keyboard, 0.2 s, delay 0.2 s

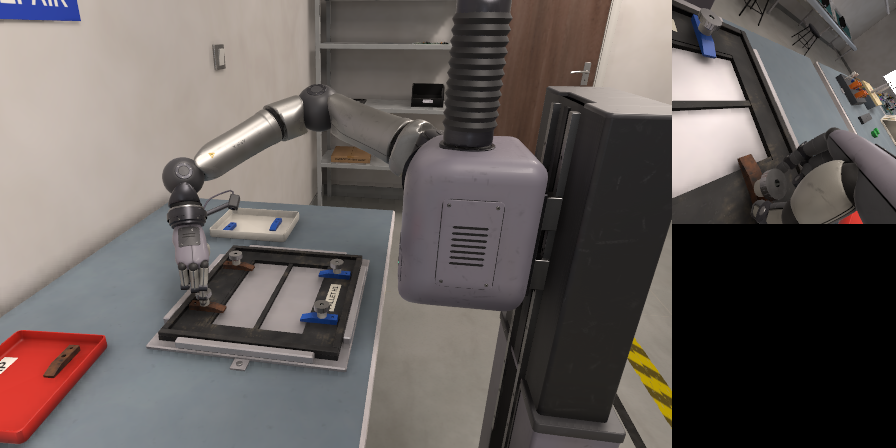R -228 415 670, -1 100 2, 27 2 -96, 19, tips 13 17 104, 12 62 106, 5 36 62, -8 34 55. Base. Camera 458, 0 40 92, 100 0 0

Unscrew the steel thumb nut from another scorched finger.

> e4 x1
